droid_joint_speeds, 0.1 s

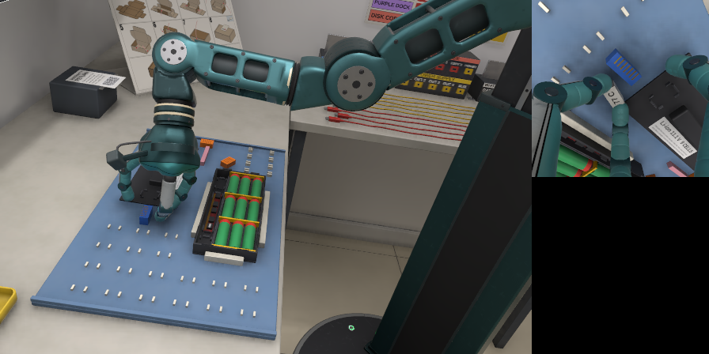R joints 44 42 50 36 -99 71, 500 -322 849, 8 -11 -99, -40 -91 7, 50, tips 0 -19 153, 49 28 153, -22 12 154. Torso joints 699. Base. Camera 769 194 1296, -59 -60 -54, -77 62 14

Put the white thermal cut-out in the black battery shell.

[0.00, 0.00, 0.00, 0.00, 0.00, 0.00, 0.76, 0.000, -0.017, -0.001, 0.000, 0.000, 0.000, 0.000, 0.000, 0.000, 0.000, 0.000, 0.000, 0.00]
